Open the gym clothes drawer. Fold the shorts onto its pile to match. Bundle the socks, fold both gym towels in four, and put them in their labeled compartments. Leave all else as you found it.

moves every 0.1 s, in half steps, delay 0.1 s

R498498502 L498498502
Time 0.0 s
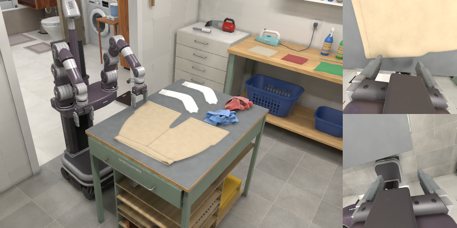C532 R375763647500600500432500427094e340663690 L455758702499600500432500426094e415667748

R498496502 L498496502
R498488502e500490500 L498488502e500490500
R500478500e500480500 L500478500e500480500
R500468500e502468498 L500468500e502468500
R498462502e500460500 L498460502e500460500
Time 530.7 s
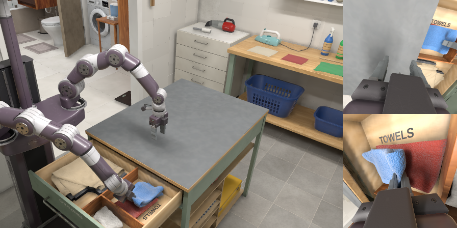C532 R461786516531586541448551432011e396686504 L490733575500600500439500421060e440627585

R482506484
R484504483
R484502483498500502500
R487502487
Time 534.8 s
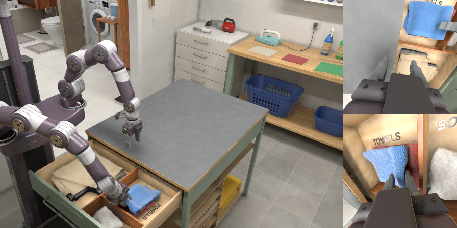C532 R455783508531587538446549431030e395678499 L458739564500600500439500421060e427620576

R487462485498498502500
R485456485494500505507
R483444490489500509500
R481434492485500513512
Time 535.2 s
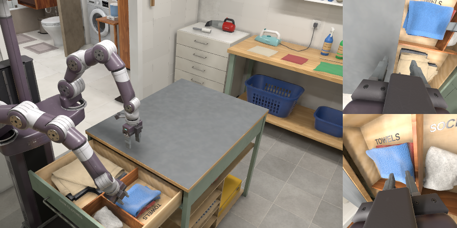C532 R453775505529589536446547430030e395670498 L458739564500600500439500421060e427620576

R480428496483500514500
R480426500481500514505
R481424510479500516500
R481426516479500516500
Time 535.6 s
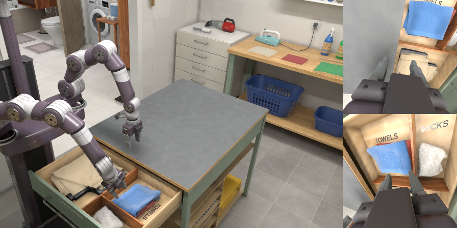C532 R449761504521594526442533426047e393654502 L458739564500600500439500421060e427620576

R484438518483498514500
R487456513489498511500
R493476507495500507500
R496492502498500502503
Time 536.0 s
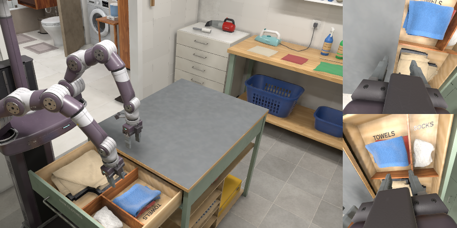C532 R446749507512598514440519422047e391642508 L458739564500600500439500421060e427620576

hold
hold
hold
hold
R480492504498500502500 L497494508
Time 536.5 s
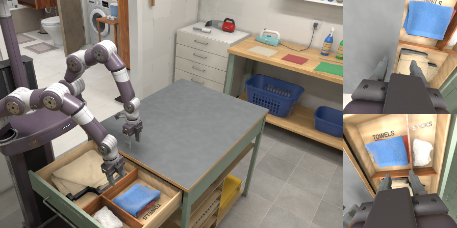C532 R446748507511598513440517422050e391642509 L458739564500600500439500421060e427620576

R461484508498500502505 L494488517500500500503
R441476514496500502500 L491484527
R427472517494500505506 L491480533
R421472517492500505500 L491480535
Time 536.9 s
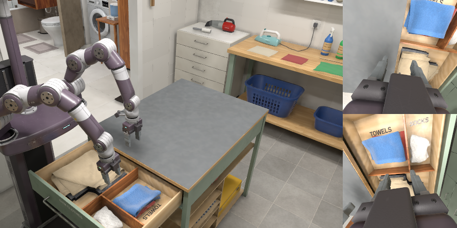C532 R439745509510599512439515422055e388636511 L457737567500600500439500421063e426618579

R423472517493500507504 L491480535500500500503
R423472517495500507500 L491482535
R421470517495500507503 L491480535
R421470517495500507500 L489480535
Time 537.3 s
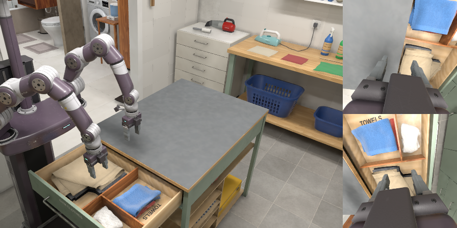C532 R424740512506600507439509421062e380625514 L456734574500600499439500421066e424615584

R421470515495500507503 L489480537502500500503
R419472516495500507500 L491482537
R423472515492500505500 L493482535
R439478514494500505500 L492484527
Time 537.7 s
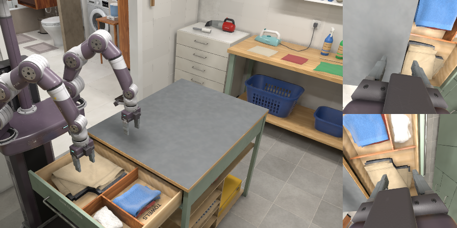C532 R408734516503600503439504421068e371616518 L454730582500600500439500421069e421612589

R457484510496500504500 L494488519
R476492504 L495494509
R490496501500500502503
hold
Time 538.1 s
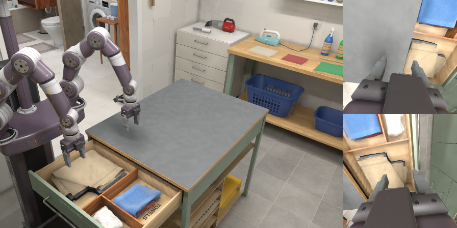C532 R399731518501600500439500421068e366612520 L454728586500600500439500421069e419610591

hold
hold
hold
L498496500
hold
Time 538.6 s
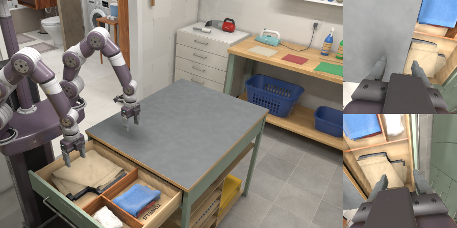C532 R399731518500600500439500421071e366611520 L454728586500600500439500421069e419610591

L498498500
hold
hold
hold
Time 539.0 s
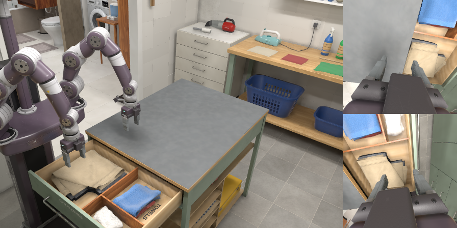C532 R399731518500600500439500421071e366612520 L454728586500600500439500421069e419610591

hold
hold
hold
hold
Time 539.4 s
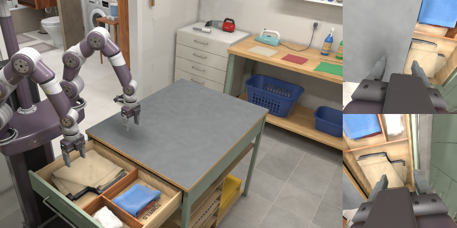C532 R399731518500600500439500421071e366612520 L454728586500600500439500421069e419610591

done
